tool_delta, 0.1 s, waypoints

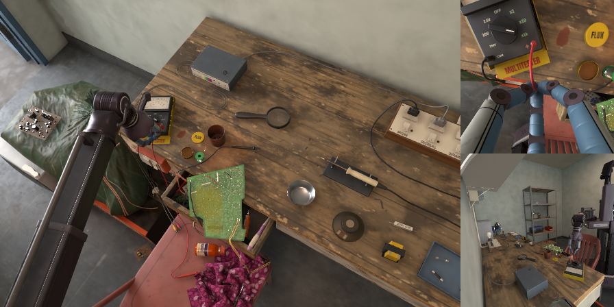R -347 979 583, 11 98 18, 63 7 -77, 0, tips 0 -7 148, 7 5 148, -5 2 147. Camera 1059, -9 88 46, 100 10 0

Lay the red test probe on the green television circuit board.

R516513503500501464500t500509495i487492492m510494495
